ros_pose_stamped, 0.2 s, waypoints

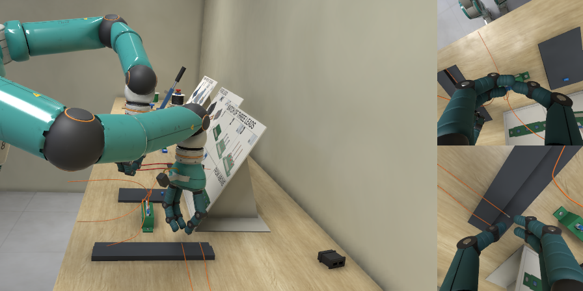R 549 -142 49, 0 -1 -100, -65 76 0, 11, tips 0 -15 145, 12 14 147, -12 14 147. L 430 32 110, -7 -2 -100, 44 90 -5, 1, tips 0 11 129, 12 -1 128, -12 -13 131. Base. Camera 421 -1020 435, 21 95 -22, 98 -19 9
right_pose: {position: {x: 0.5486, y: -0.1422, z: 0.0493}, orientation: {x: 0.348, y: -0.937, z: 0.002, w: 0.003}}
right_gripper: {position: 0.0113}
right_thumb: {thumb_x: 0.0000, thumb_y: -0.0148, thumb_z: 0.1450}
right_index: {index_x: 0.0115, index_y: 0.0138, index_z: 0.1468}
right_middle: {middle_x: -0.0115, middle_y: 0.0135, middle_z: 0.1466}
left_pose: {position: {x: 0.4301, y: 0.0321, z: 0.1101}, orientation: {x: -0.226, y: -0.973, z: 0.018, w: 0.031}}
left_gripper: {position: 0.0008}
left_thumb: {thumb_x: 0.0000, thumb_y: 0.0112, thumb_z: 0.1290}
left_index: {index_x: 0.0115, index_y: -0.0010, index_z: 0.1276}
left_middle: {middle_x: -0.0115, middle_y: -0.0125, middle_z: 0.1314}
base: {forward: 0.0000, left: 0.0000, turn_left: 0.000}

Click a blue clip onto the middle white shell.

right_pose: {position: {x: 0.5486, y: -0.1421, z: 0.0493}, orientation: {x: 0.348, y: -0.937, z: 0.002, w: 0.003}}
right_gripper: {position: 0.0111}
right_index: {index_x: 0.0115, index_y: 0.0137, index_z: 0.1468}
right_middle: {middle_x: -0.0115, middle_y: 0.0129, middle_z: 0.1469}
left_pose: {position: {x: 0.4302, y: 0.0320, z: 0.1102}, orientation: {x: -0.226, y: -0.973, z: 0.018, w: 0.030}}
left_gripper: {position: 0.0000}
left_thumb: {thumb_x: 0.0000, thumb_y: 0.0047, thumb_z: 0.1248}
left_index: {index_x: 0.0115, index_y: -0.0011, index_z: 0.1277}
left_middle: {middle_x: -0.0115, middle_y: -0.0036, middle_z: 0.1269}
base: {forward: 0.0000, left: 0.0001, turn_left: 0.000}
